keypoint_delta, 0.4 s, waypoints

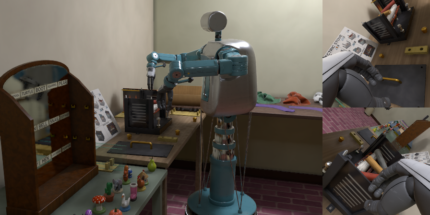R -68 413 2465, -2 100 -1, -19 -1 -98, 16, tips 16 32 124, 24 62 125, 7 62 125. L 20 391 1741, 0 100 0, 57 0 -82, 34, tips 15 -22 124, 24 -71 125, 6 -71 125. Base. Camera 644, 0 22 98, 100 0 0

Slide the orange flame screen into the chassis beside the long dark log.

R468508586483500494481499507t499501501i501498500m500499501 L500500500497500504503500496t500500500i500500500m500500500 B500500500
